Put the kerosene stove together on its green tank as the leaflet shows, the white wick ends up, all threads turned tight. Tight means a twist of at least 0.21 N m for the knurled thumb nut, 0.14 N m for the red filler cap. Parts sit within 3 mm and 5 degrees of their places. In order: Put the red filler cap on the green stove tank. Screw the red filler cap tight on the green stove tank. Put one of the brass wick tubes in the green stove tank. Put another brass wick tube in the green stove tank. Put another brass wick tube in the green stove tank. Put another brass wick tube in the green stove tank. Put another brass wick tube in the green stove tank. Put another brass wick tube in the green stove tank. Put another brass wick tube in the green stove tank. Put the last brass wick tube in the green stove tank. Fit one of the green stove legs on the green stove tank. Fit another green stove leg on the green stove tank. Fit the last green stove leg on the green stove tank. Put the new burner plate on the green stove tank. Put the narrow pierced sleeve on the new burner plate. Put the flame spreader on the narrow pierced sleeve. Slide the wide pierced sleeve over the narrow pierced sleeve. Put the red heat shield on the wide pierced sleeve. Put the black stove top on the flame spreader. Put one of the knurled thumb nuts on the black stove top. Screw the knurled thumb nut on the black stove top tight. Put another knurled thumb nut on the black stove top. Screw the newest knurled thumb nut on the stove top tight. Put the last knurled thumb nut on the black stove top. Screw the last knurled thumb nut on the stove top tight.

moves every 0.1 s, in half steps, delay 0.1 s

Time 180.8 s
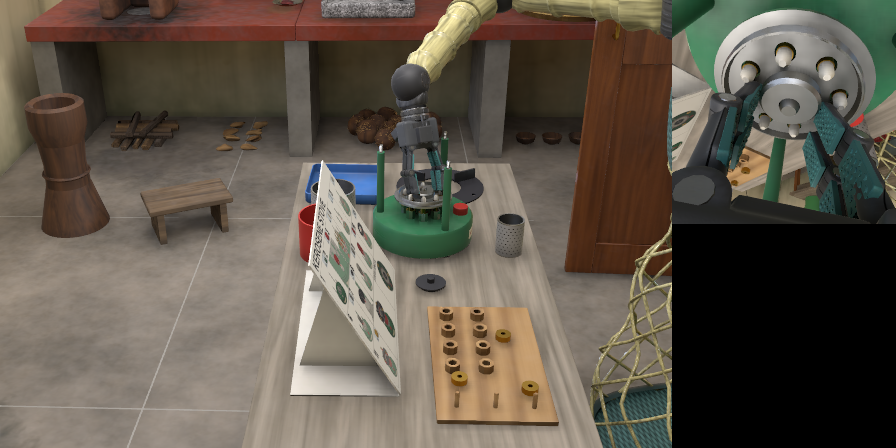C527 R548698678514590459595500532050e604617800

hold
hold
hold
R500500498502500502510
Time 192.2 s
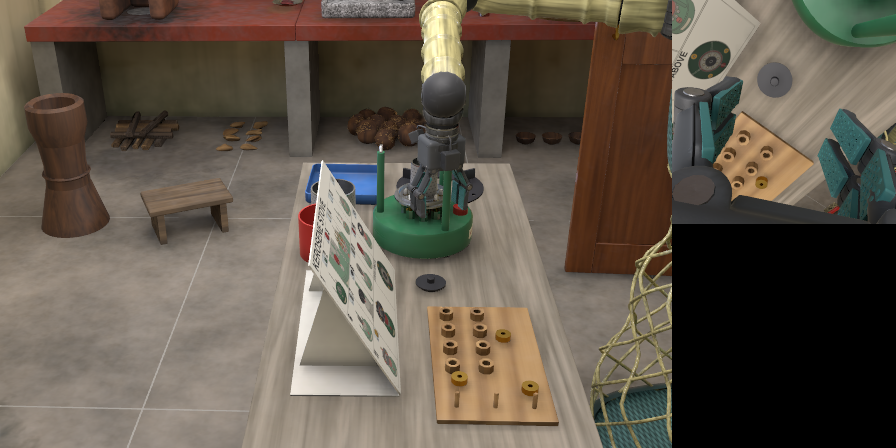C527 R550688628500600500593500536080e568605745

R493592491
R497576496
R500554500e502536498
R498536502e502524500
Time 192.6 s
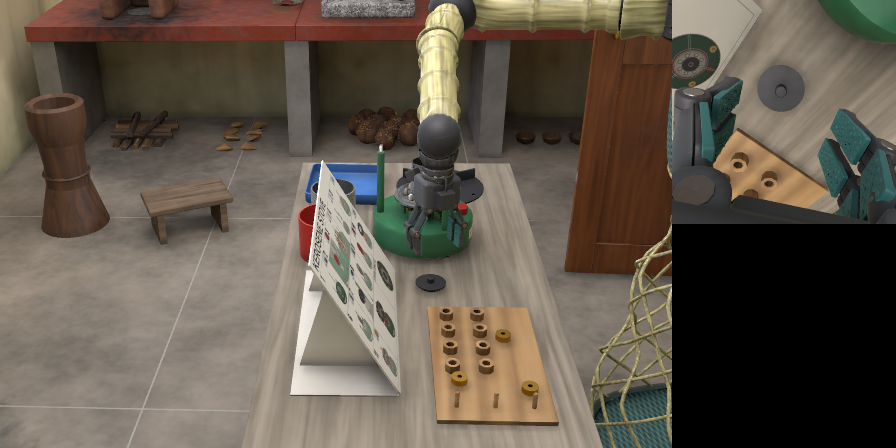C527 R548706626500600500593500536080e567615740

R498526502e502516500
R502516500e500508498
R502506500e500502500
hold
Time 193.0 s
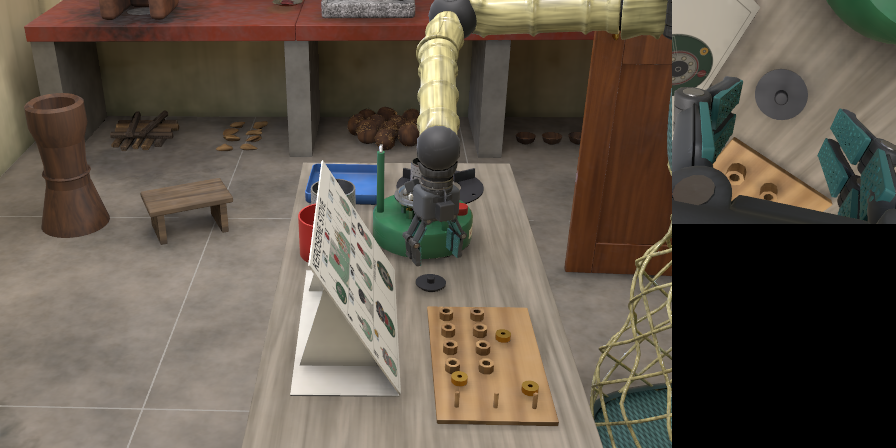C527 R548711626500600500593500536080e567619740

hold
hold
R496512501500500500460
R494526501500500500460
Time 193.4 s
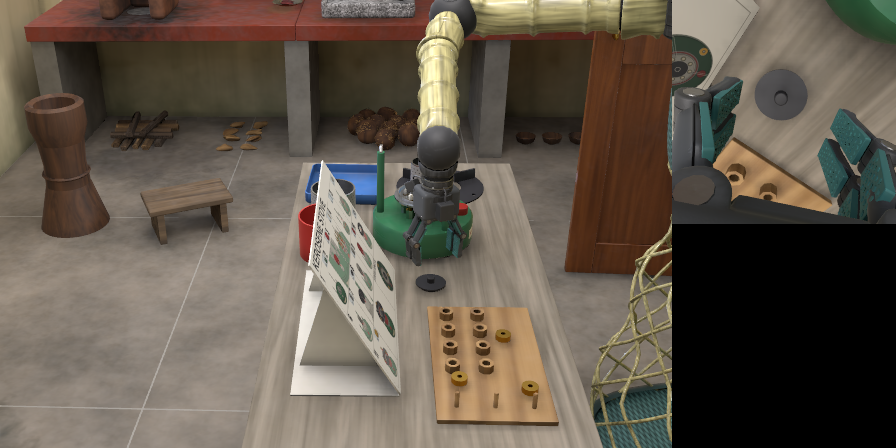C527 R548712626500600500593500536077e567619740

R496542501500500500460
R496550501500500500479
R498546500
R500534500
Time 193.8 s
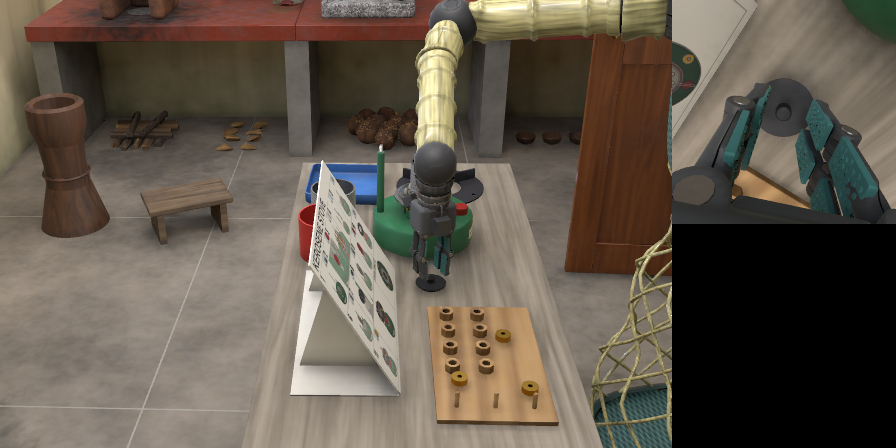C527 R547722626500600500593500536036e567624738

R500520500
R500512500
hold
R502502500
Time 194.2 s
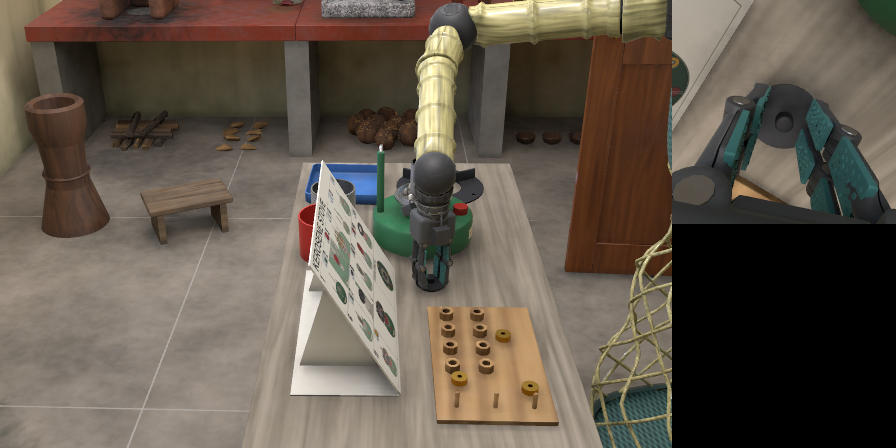C527 R547725626500600500594500535036e567625737

R502500500500500500490e503510504
R502500500500500500490e503510504
R500500500500500500470
hold
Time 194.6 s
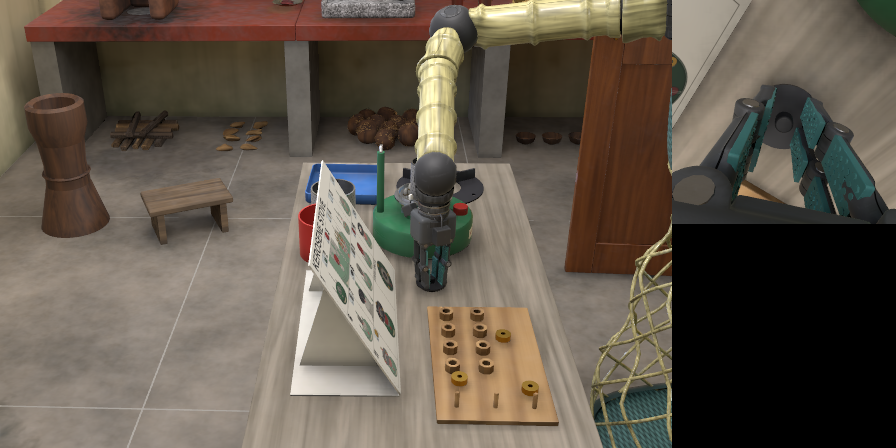C527 R547725626500600499593500535026e567626738

hold
hold
hold
hold
R500482500
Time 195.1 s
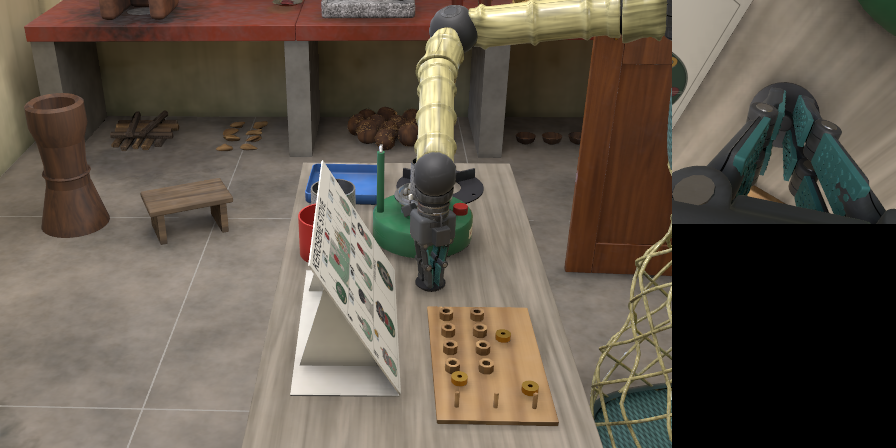C527 R547725626500600500593500536011e567626738

R500460500
R500428500
R498406502
R492392511e504446526
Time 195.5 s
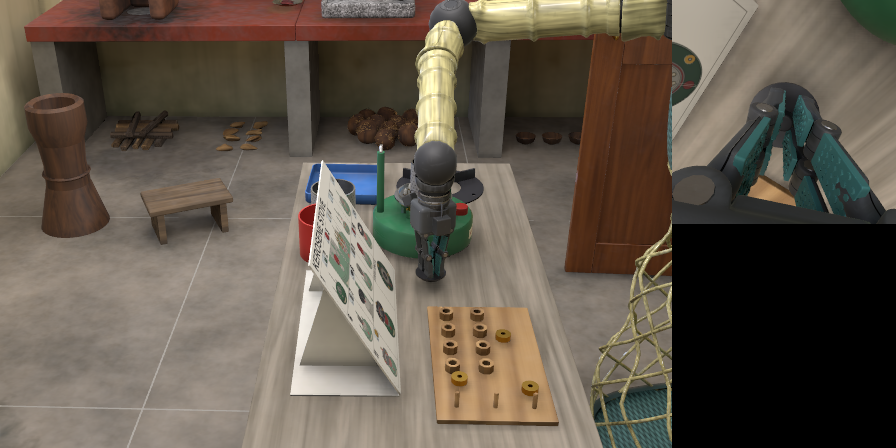C527 R547717626500600499593501535011e567621739

R485394524
R479400539
R475408554
R473416568e525458563
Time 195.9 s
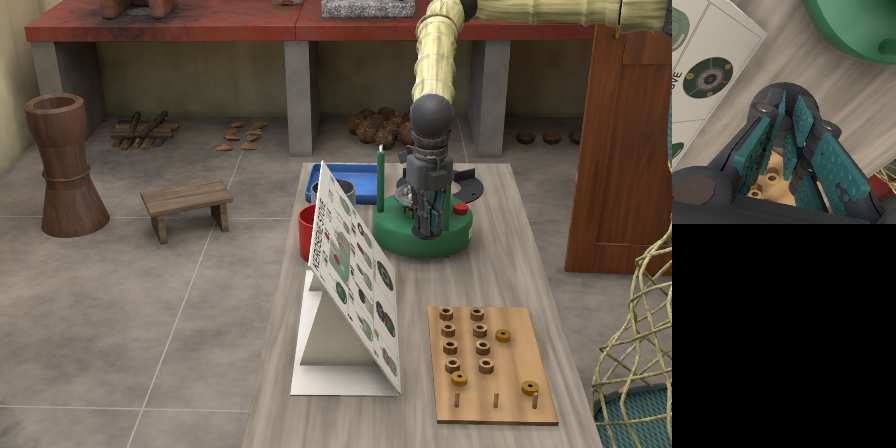C527 R544694632499600499593501536011e569609747

R475428582e533468574
R483442593e537478578
R494450600
R506458602
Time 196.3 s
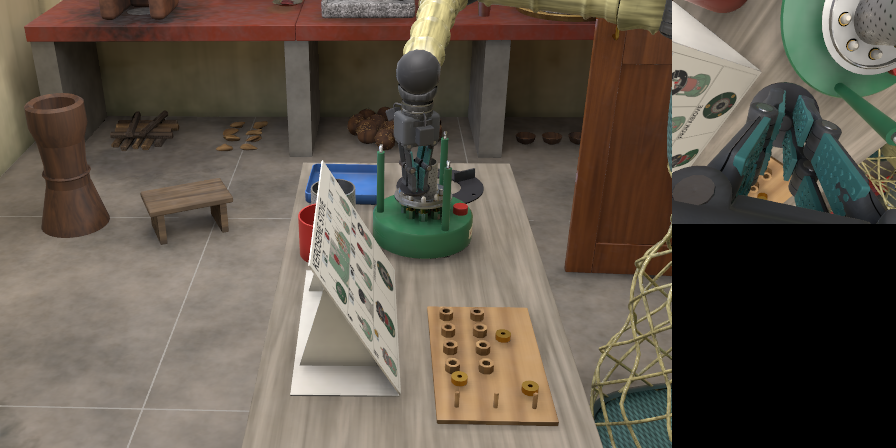C527 R539678649500600499593501536011e576602763

R520466600
R530474595e558496583
R534484582
R531498560
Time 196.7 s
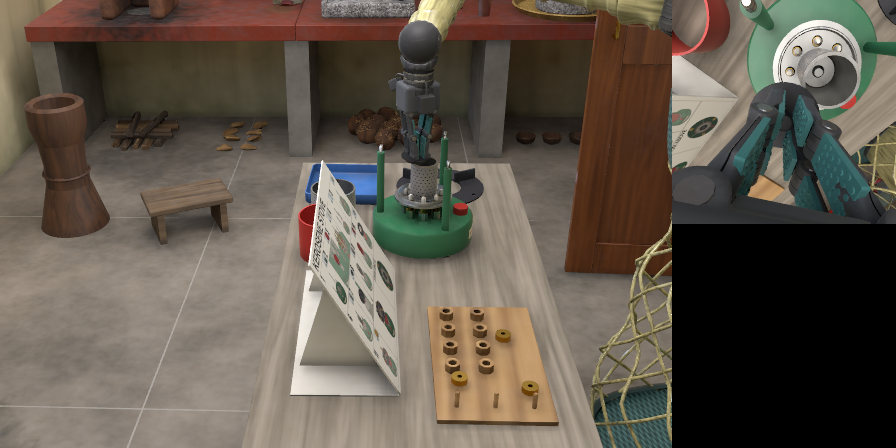C527 R542670671499600499593501536011e588599782

R523510537
R512516514
R503514504
hold
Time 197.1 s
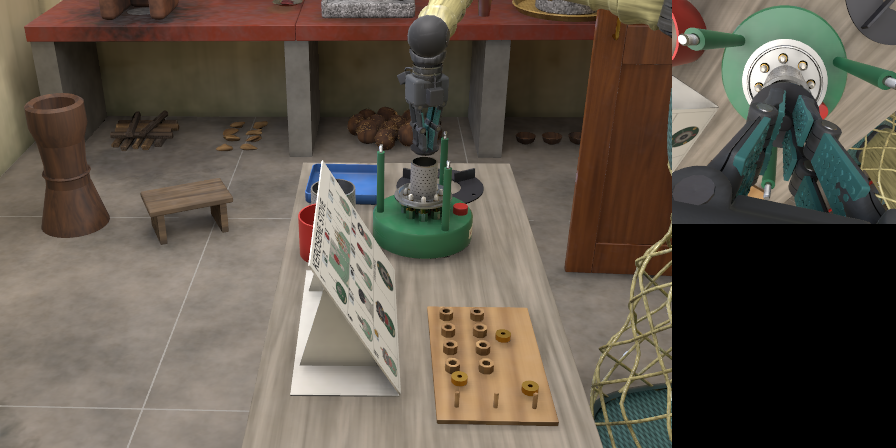C527 R547672680499600500593501536011e595599790

hold
hold
hold
hold
R502504500
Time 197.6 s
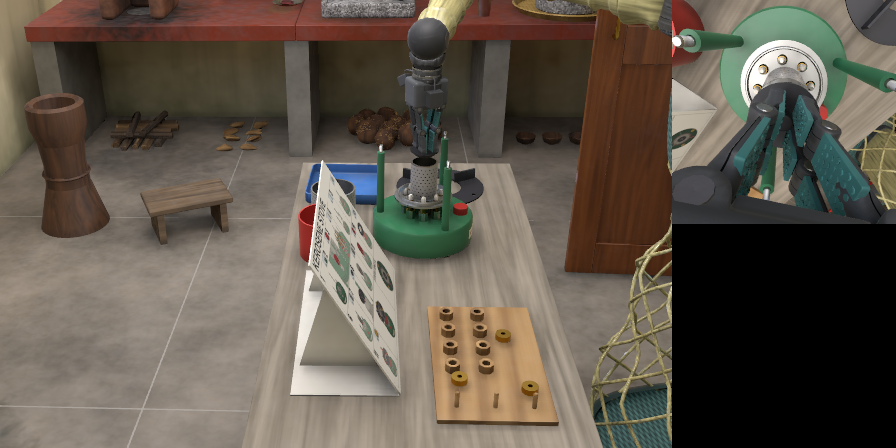C527 R547673681500600500593500536011e595600790

R502508500
R500510500
R500510500
R502508498
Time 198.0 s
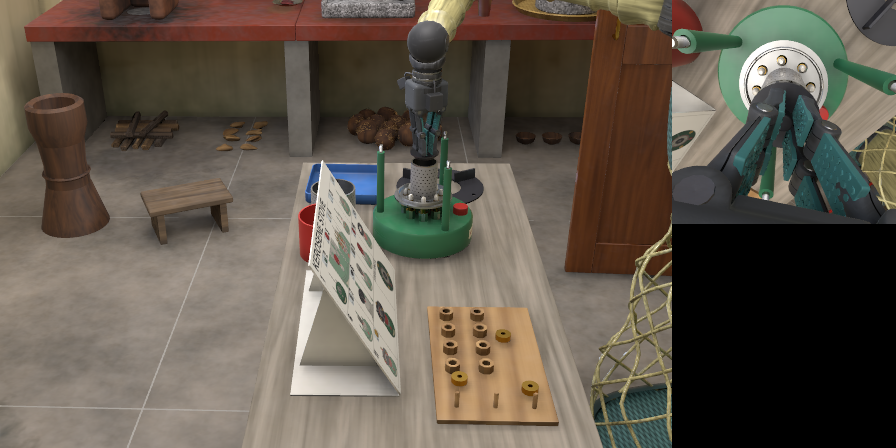C527 R547675681500600500593500536011e595600790

R502508498
R500508500
R500508500
R500508498
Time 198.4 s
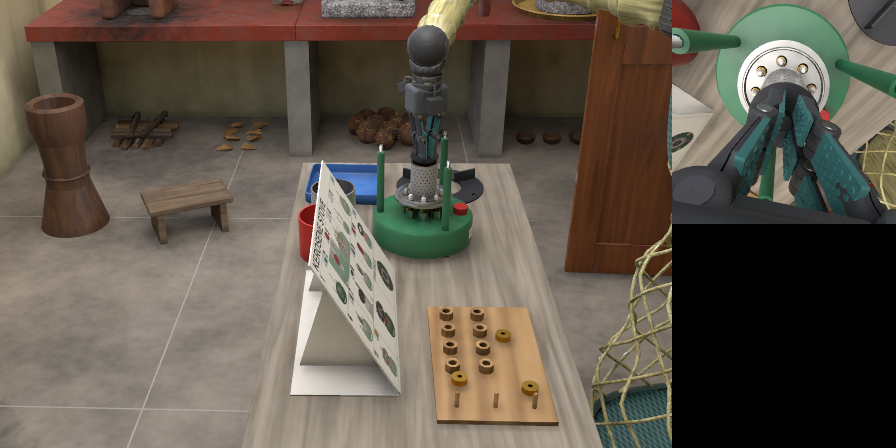C527 R547677681500600500593500536011e594601790

R502510498
R502508500
R500506500
R500504500
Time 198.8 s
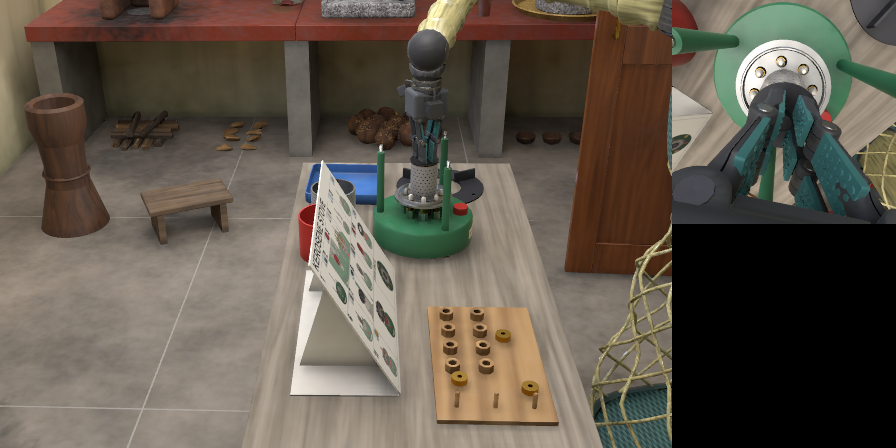C527 R547679681500600500593500536011e594602790

hold
hold
hold
R500500498500500500519
hold
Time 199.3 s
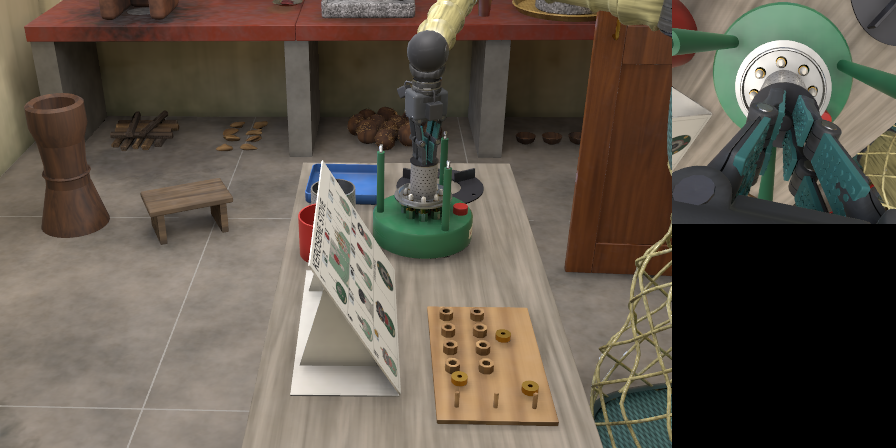C527 R547679681500600500593500536011e594602790

hold
R502500500
R502490500
R500474498
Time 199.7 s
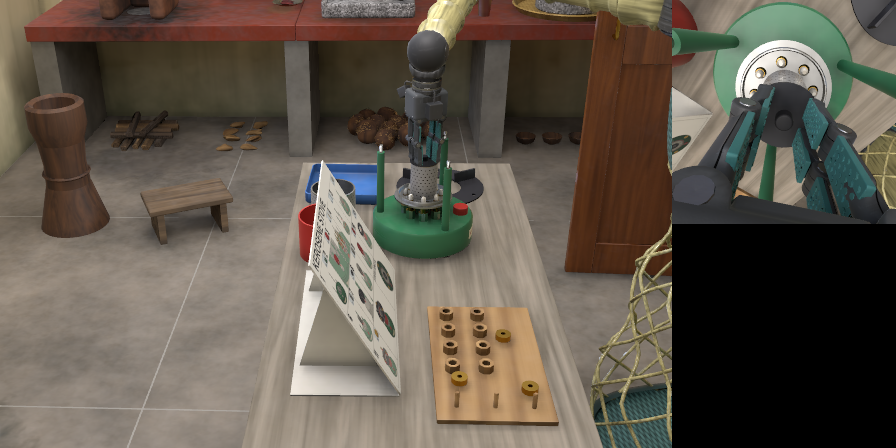C527 R547679681500600500593500536030e594602790

R488454504e505488505
R469438512e505486503
R443442524500498500500
R418460534500496500500
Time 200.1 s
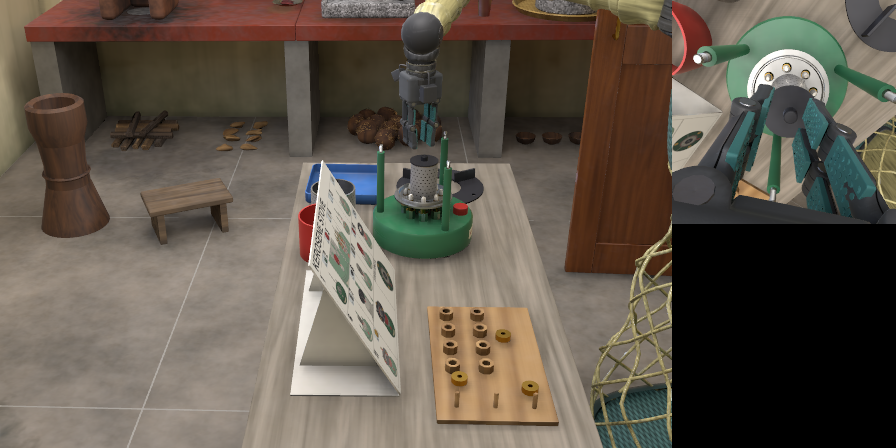C527 R543668683499600500593501536030e595599791

R403478542500494500540
R401492544502494500540
R401506542502496502540
R403520542500496502540e483516482
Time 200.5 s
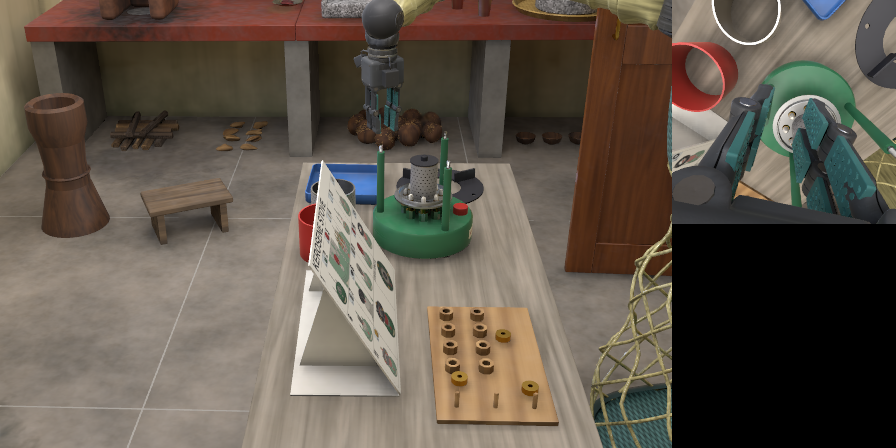C527 R521664692500600500592500539030e593597789

R411542539500496502540
R420564536500496502540
R437582527502496502540
R454594521503498504528
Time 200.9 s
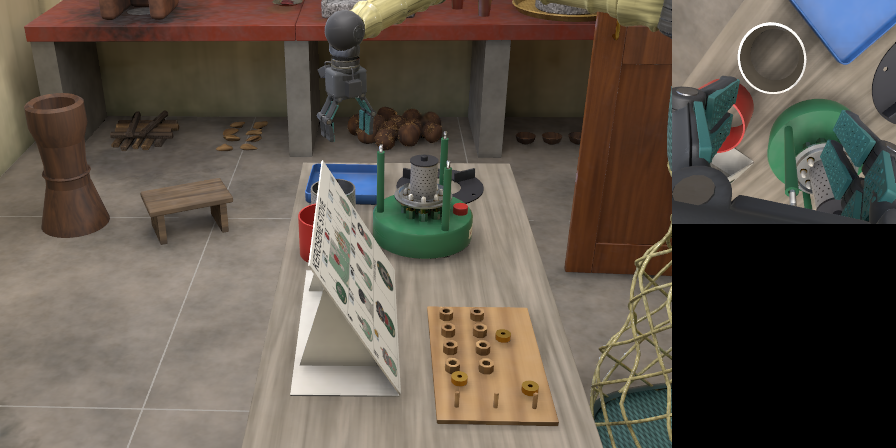C527 R502675700501600499591500542094e589601784

R469602512501498504500
R483598508
R490582503e492540489
R498560500e495532493
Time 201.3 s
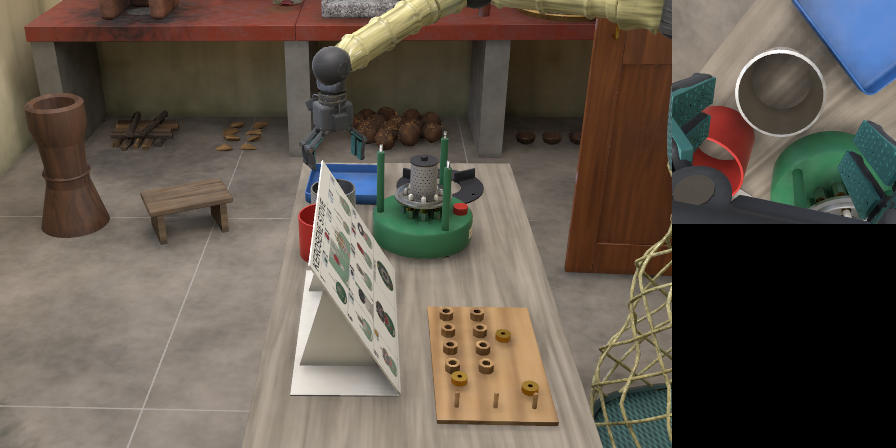C527 R496696703500600500590500543112e585609779

R502538500e497520496
R502522500
R502514498
hold
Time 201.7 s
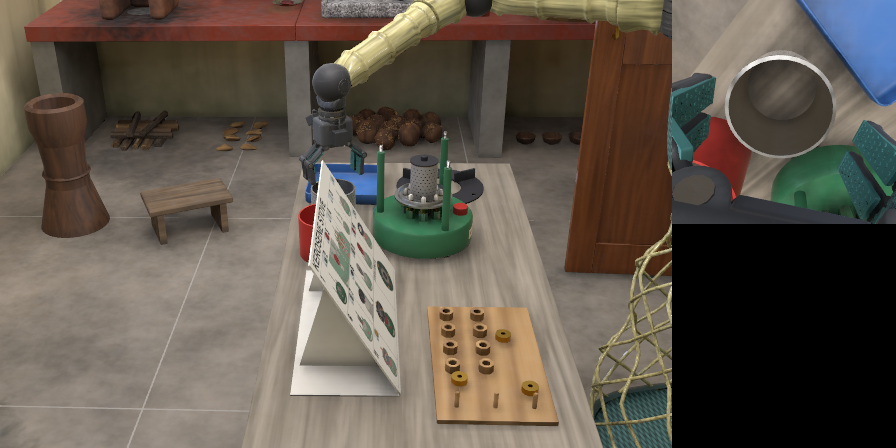C527 R496703703500600500590501543112e585614778

hold
hold
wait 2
R500510498
R498522498
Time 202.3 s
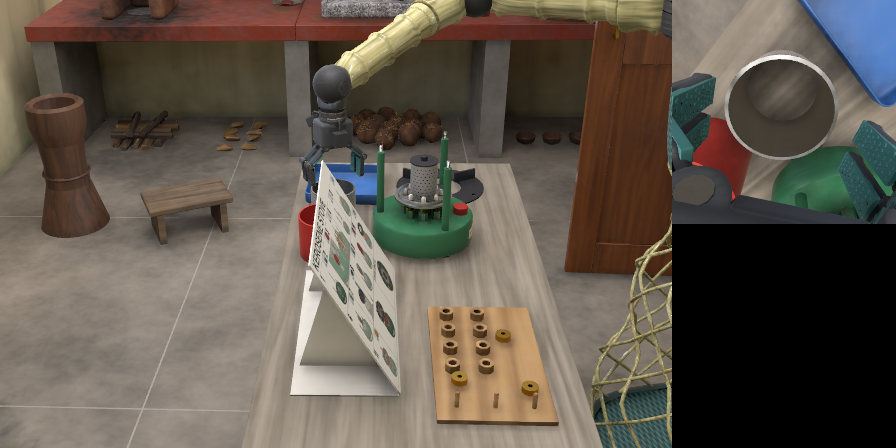C527 R496704703499600500590501543112e585614778

R498532498
R500536498
R502534498
R502528498
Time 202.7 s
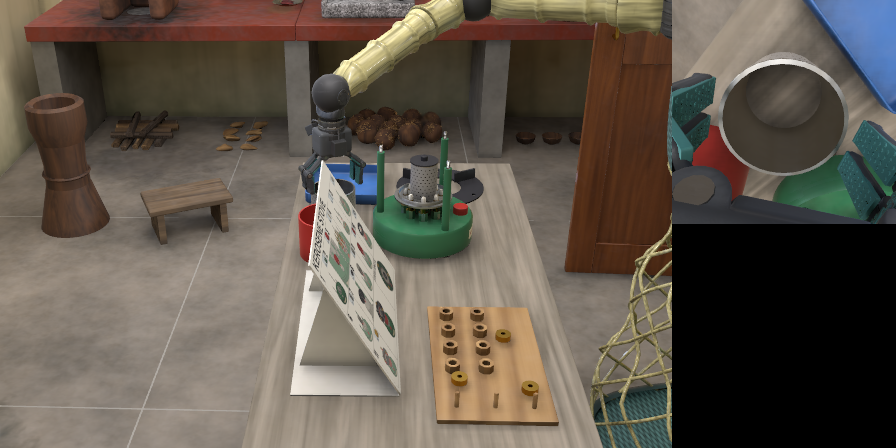C527 R495710703499600500590501543112e584616776

R502518498
R500510500
R500504500
hold
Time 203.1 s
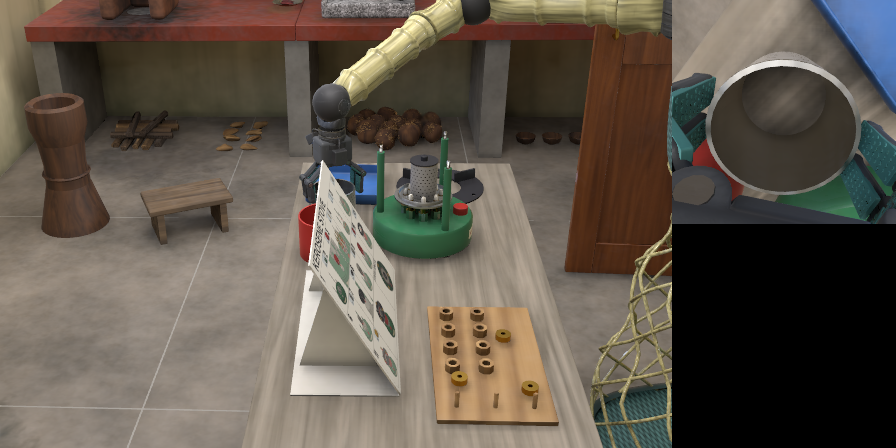C527 R495715702499600500590501543112e583618775

R502498500500500500460
R500498500500500500460
R500498498500500500460
R502500498502500500490
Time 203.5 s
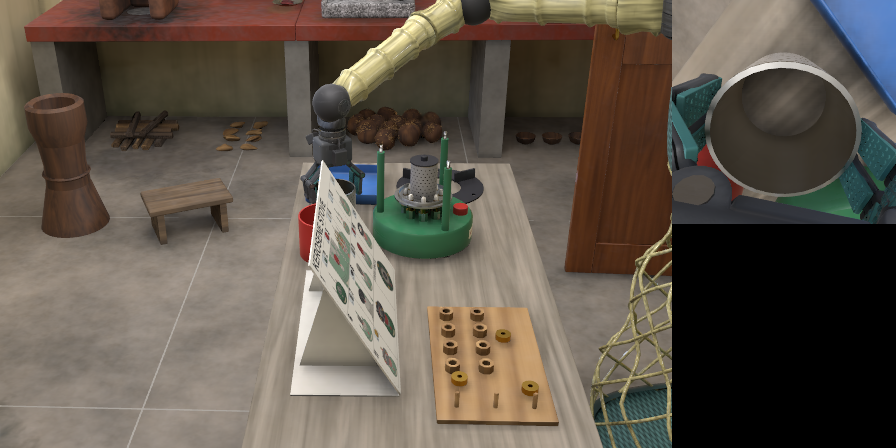C527 R495715703499600499590501543105e583618776

R502500500500500500490
R500500500500500500490
R500500500
hold
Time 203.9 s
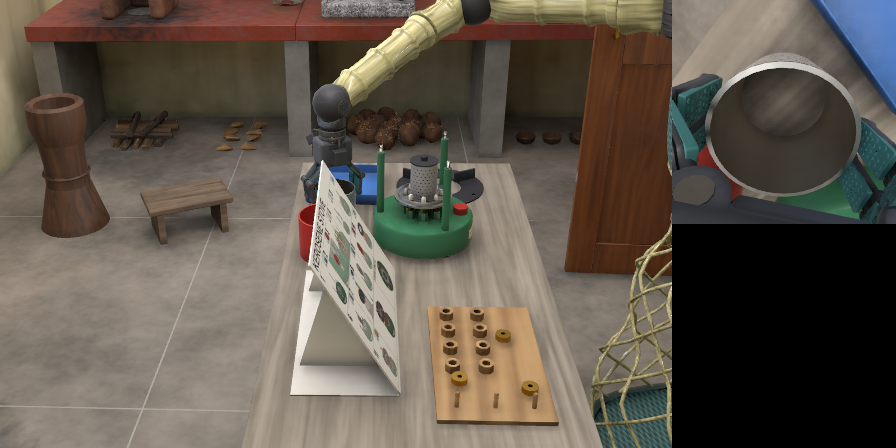C527 R495715703500600500590500543105e583618775

hold
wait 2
R500482498
R500462498
R502430498
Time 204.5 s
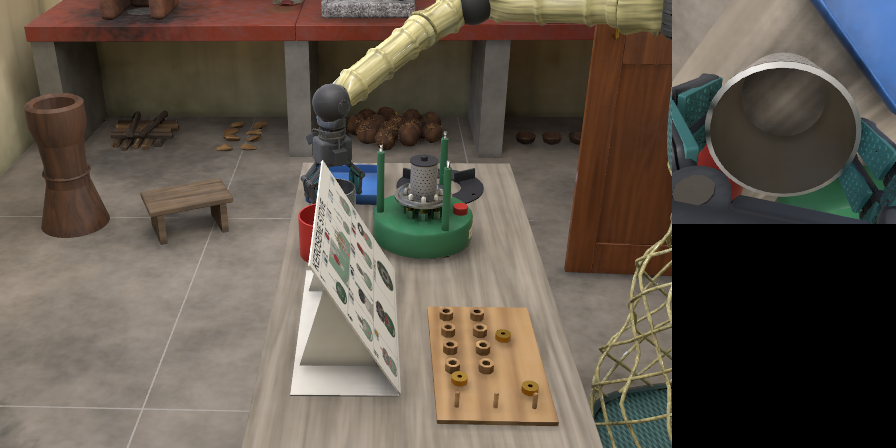C527 R495714702500600500590500543105e583618776

R504404497e508466515
R506390499e513462520
R510390501
R516392500
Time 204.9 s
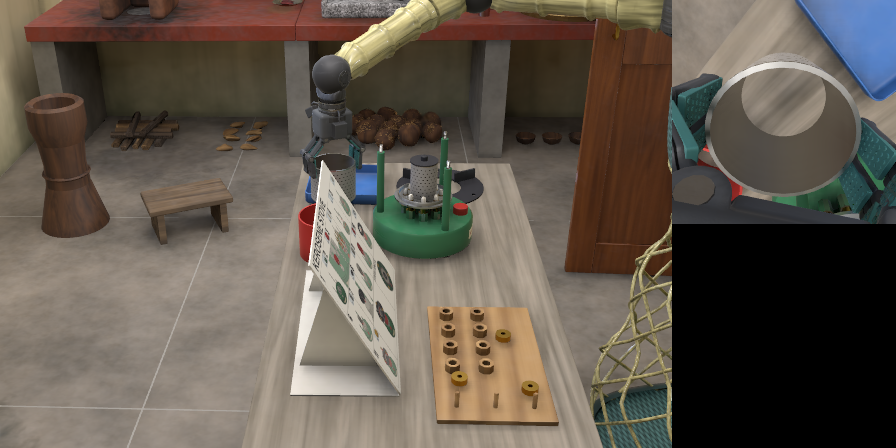C527 R496695703499600500590501543105e585610779

R524392499
R536396501
R547398501e527468531
R558406498
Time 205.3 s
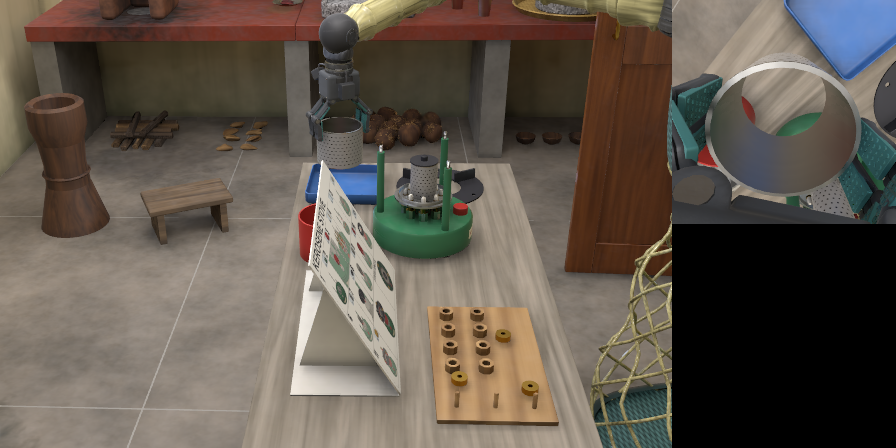C527 R501672703499600500590501543105e589600784

R572418494
R585434484
R595452472
R597470460
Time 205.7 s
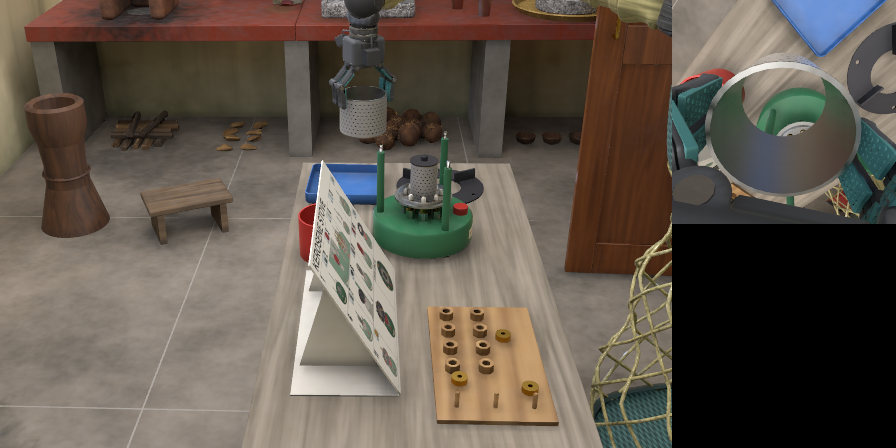C527 R516655702498600500590501543105e597594792

R596484448
R590500437e498502498
R581512430
R563532434
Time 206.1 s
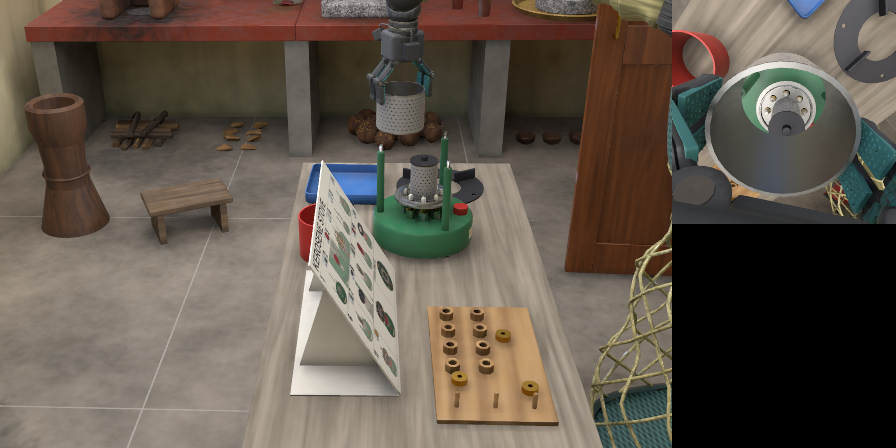C527 R539651690498600501590501543105e599593794

R547552445
R526574468
R508586489
R502586498e493538497
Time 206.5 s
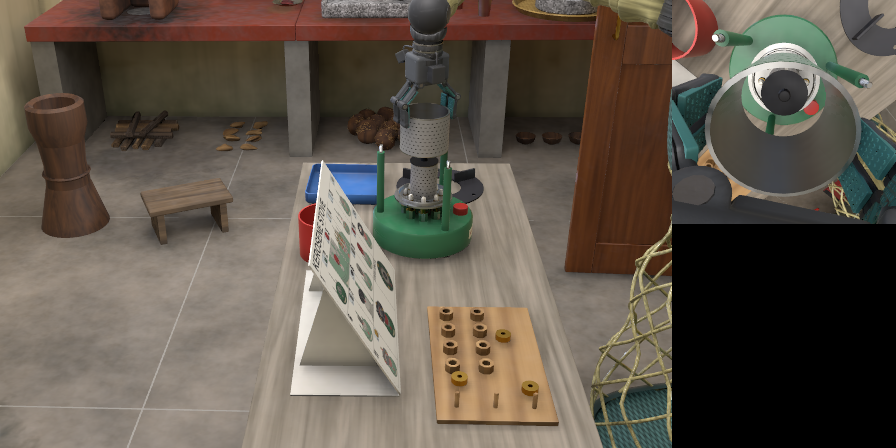C527 R547661681499600501590501543105e595595791

R502572500e496536499
R502552500
R502532500
R502522498
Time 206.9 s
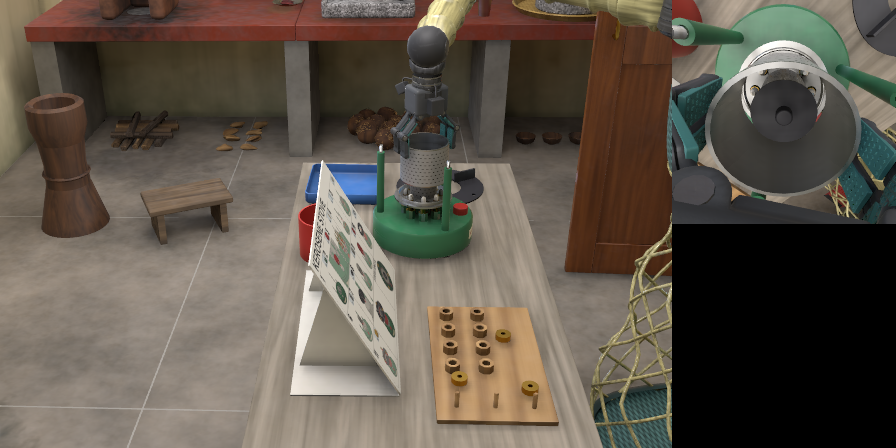C527 R547678681500600500590500543105e594602790

R502520498
R500512500
hold
hold
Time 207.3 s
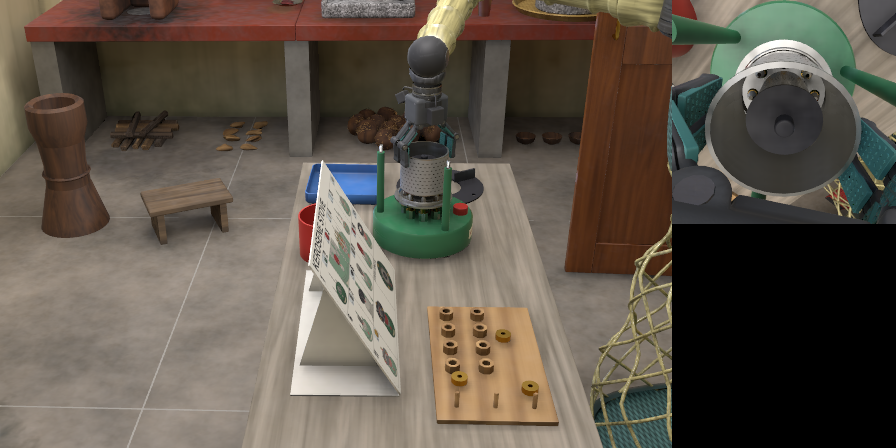C527 R547682681499600500590501543105e594603790

R502498498
hold
hold
R500500500
R500504500
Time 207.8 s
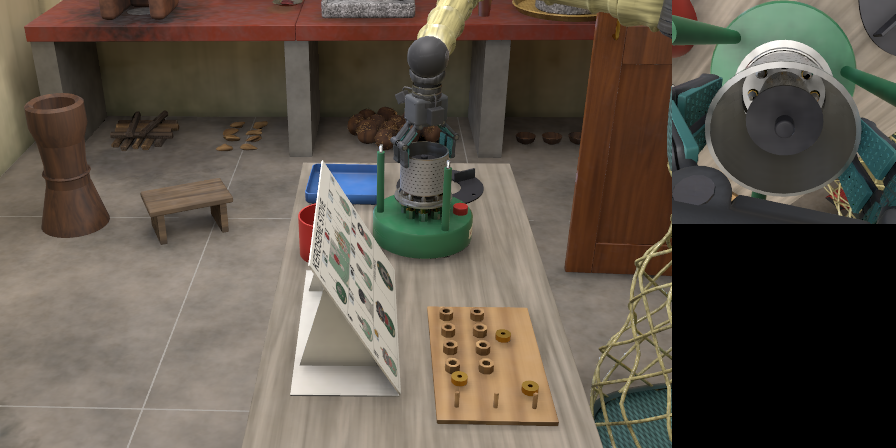C527 R547682681499600500590501543105e594603790

R500508498
R500510498
R502510500
R502508500
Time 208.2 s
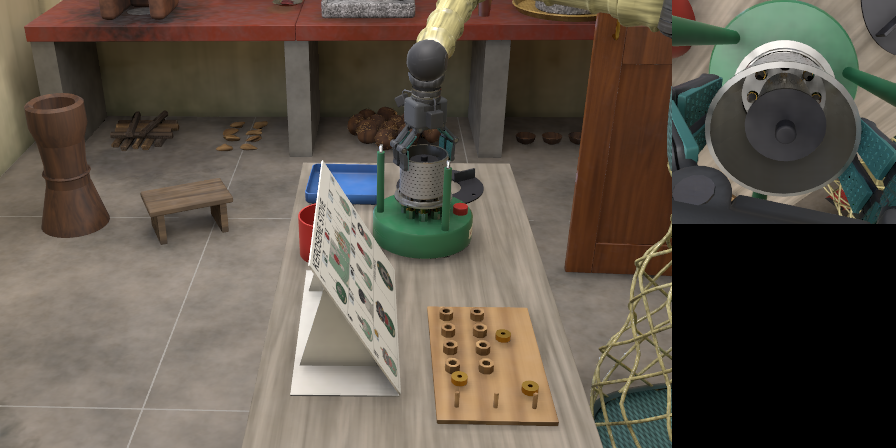C527 R547684681499600500590500543105e593604789

R500508500
R500510500
R500510498
R502508498
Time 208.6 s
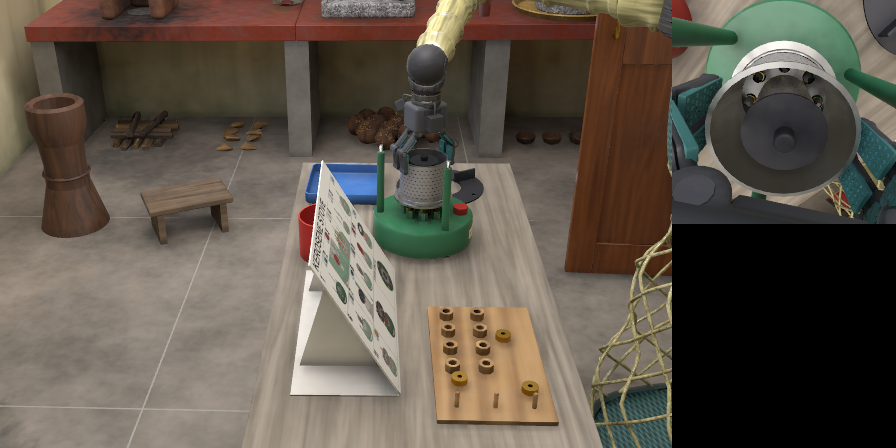C527 R547687681499600500590500543105e593605789

R502504498
R502502500
hold
hold
R502504500500500500510
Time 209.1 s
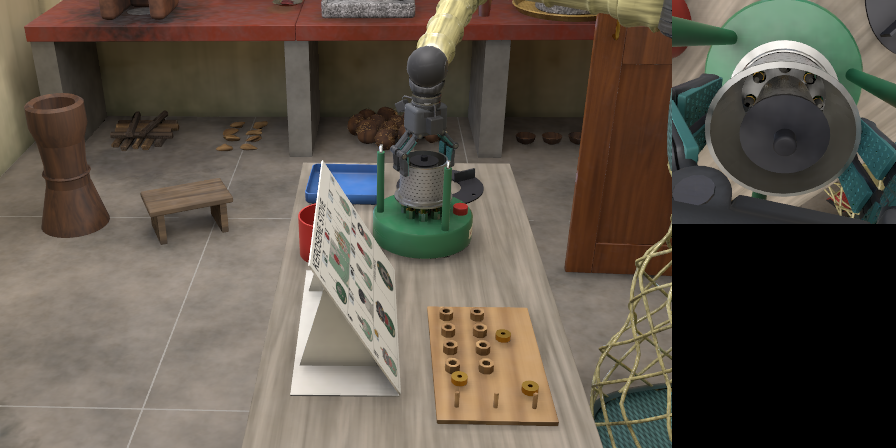C527 R547687681499600500590501543105e593605789

hold
hold
R500498498
R500490498
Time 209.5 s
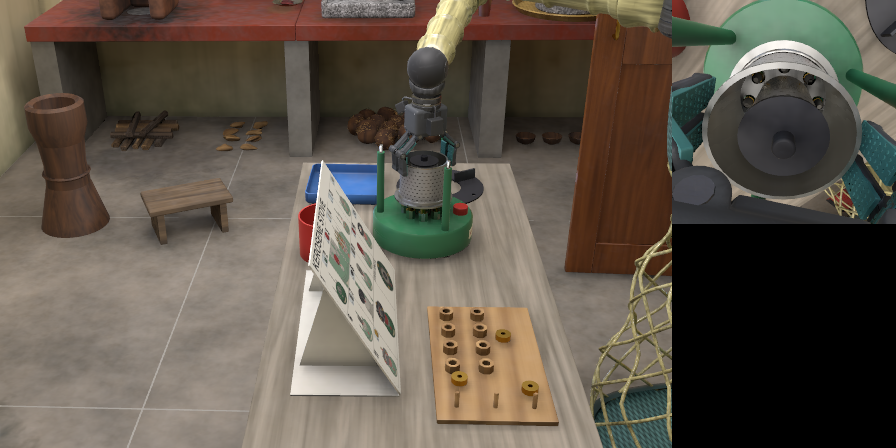C527 R547688681499600500590501543112e593605789

R500476498
R497460494
R492448489e495486493
R478444475
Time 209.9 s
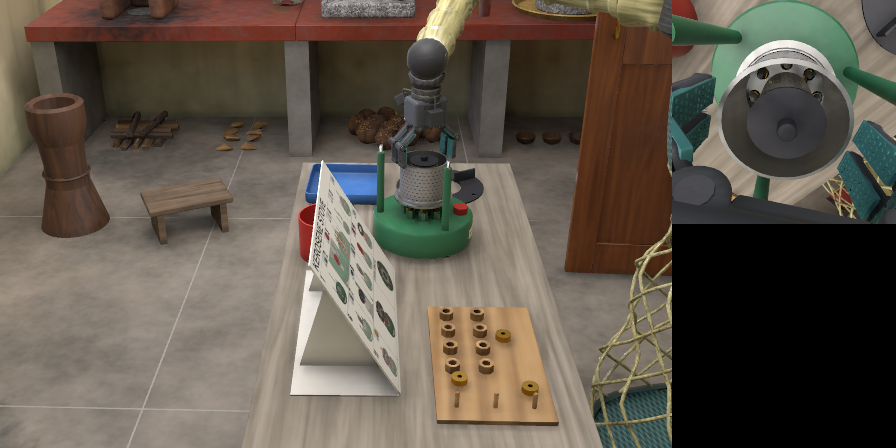C527 R546682680499600500590501543112e593603789

R457446456
R438448446500500500460
R426450448500500500460
R417452459500500500460e461482441
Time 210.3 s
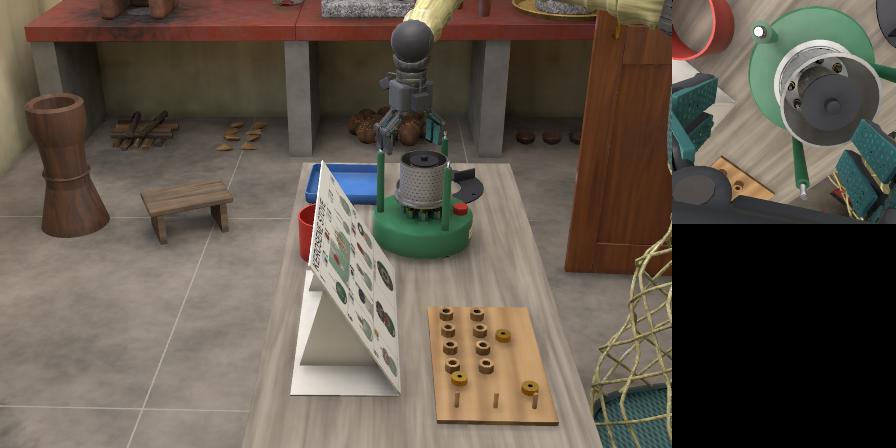C527 R536670671499600500590501543102e587598781

R414456476500500500460e469490450
R414464492500500502478
R424478505
R437508511
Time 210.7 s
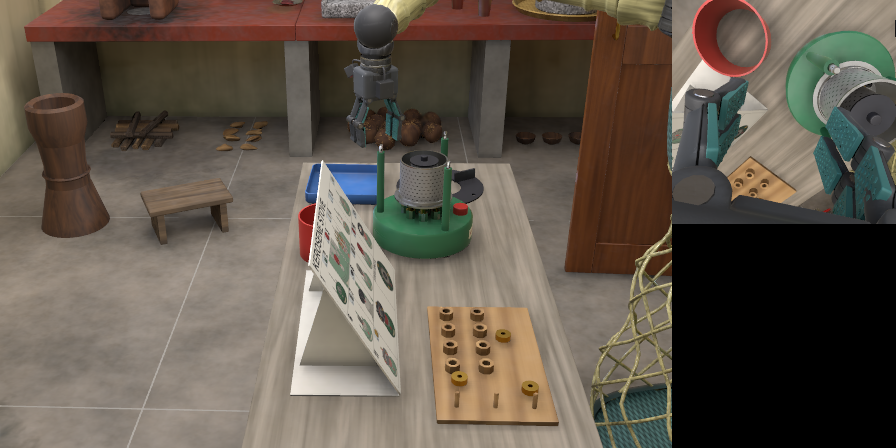C527 R517661667500600500590500543072e580595770

R447546514
R460578514
R473598512e493546493
R487600508e495550497
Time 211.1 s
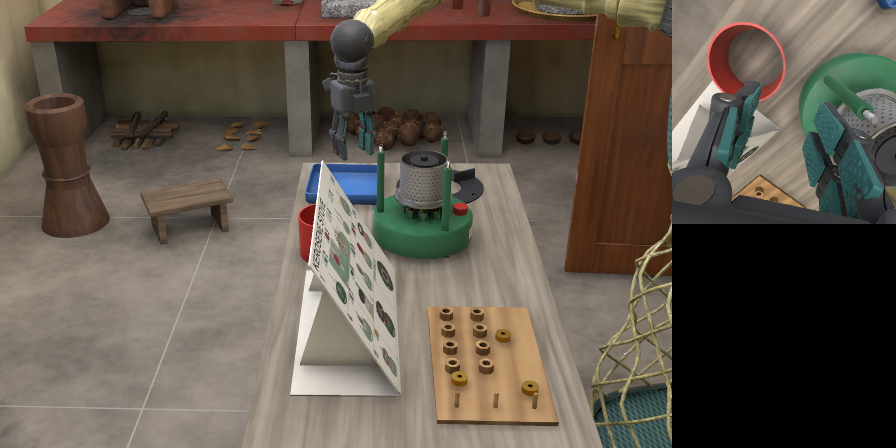C527 R507673669500600500590500543050e577598766

R495590505
R499572504
R502550502
R502532500
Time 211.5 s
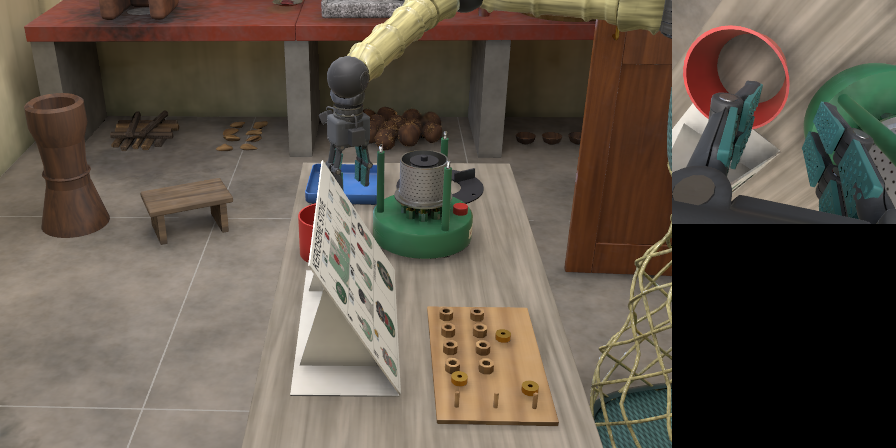C527 R505691670500600500590500543050e576607764

R500520500
R502512500
hold
hold
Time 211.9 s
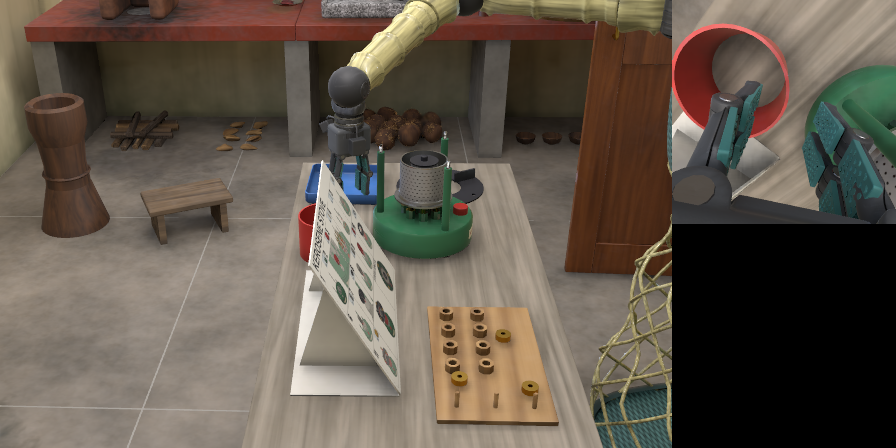C527 R505695670499600500590501543050e576610764

hold
R500510498500500500480
R500522498
R500534498
R500538498
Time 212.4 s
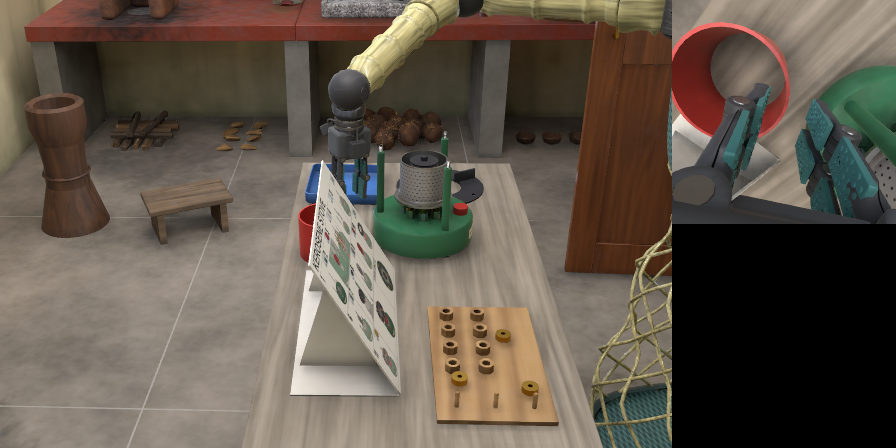C527 R505698670499600500590501543030e576611763

R500534498
R500526498
R502516500
R502510500
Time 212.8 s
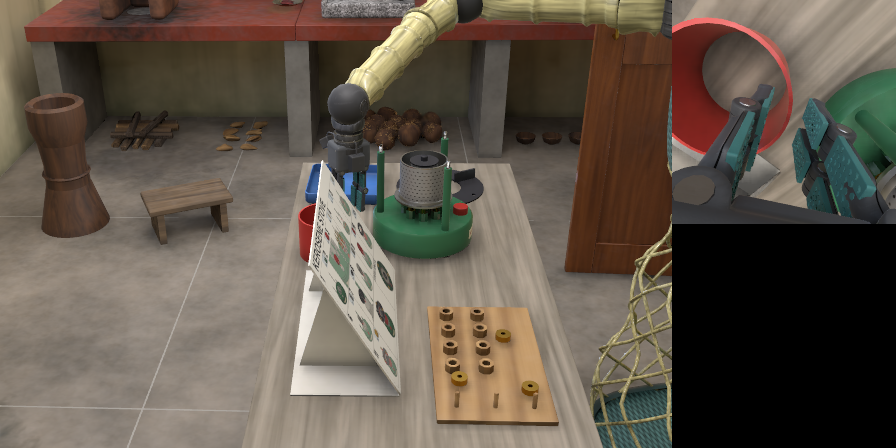C527 R505704670499600500590501543030e575614762

Re500510500
hold
hold
R500498500500500500470
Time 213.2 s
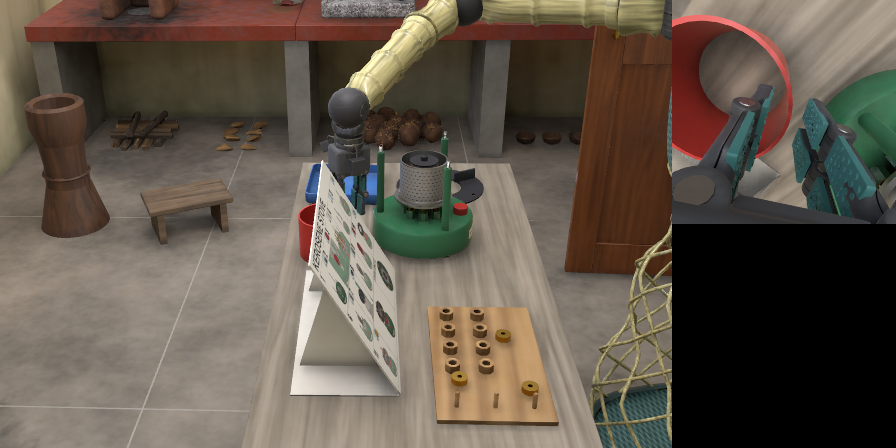C527 R505706670499600500590501543030e575615762

hold
hold
hold
hold
